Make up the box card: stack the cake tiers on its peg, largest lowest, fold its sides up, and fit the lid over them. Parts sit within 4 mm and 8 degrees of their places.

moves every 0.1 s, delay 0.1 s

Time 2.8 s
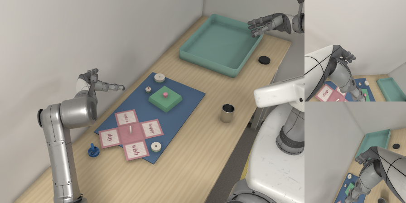C546 R596653494410542509523530593104t509490633i525612635m507613635r489613631e689689481 L465664440562539568576491436104t509510633i525388635m507387635r489387631e457704324

B502519429
B502517436
B502514446
B501511457
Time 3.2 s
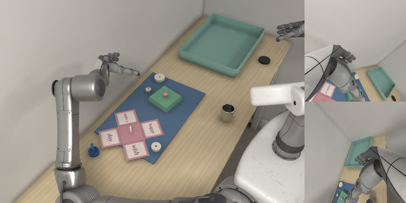C546 R618653486413541527541530586104t509490633i525612635m507613635r489613631e707689453 L479664459574539554562491422104t509510633i525388635m507387635r489387631e448704348

B500508470
B500504484
L500499498
hold
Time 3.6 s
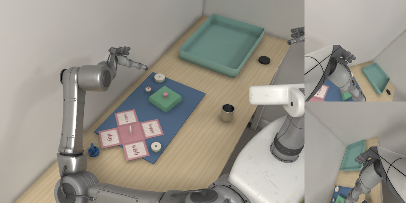C546 R626653482415542533547530583104t509490633i525612635m507613635r489613631e713689440 L485664466578539549556491418104t509510633i525388635m507387635r489387631e446704360

hold
hold
hold
hold
Ri498500500m499491500r500498500
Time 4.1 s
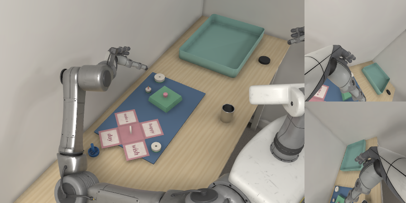C546 R626653482415542533547530583104t509490633i525612635m507613635r489613631e713689440 L485664466578539549556491418104t509510633i525388635m507387635r489387631e446704360

Ri496500500m498468493r499474500
Ri493500500m499444471r499442481
Ri493500499m501448453r500436454
Rm502468454r501460446
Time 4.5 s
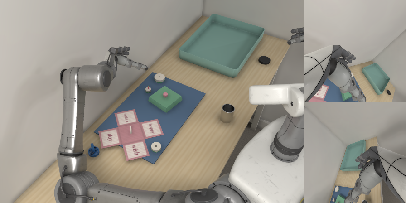C546 R626653482415542533547530583089t509490633i521612635m505579627r487584630e713689440 L485664466578539549556491418104t509510633i525388635m507387635r489387631e446704360

Rr502486463
hold
Rm500500497r501499493
Rr500501495
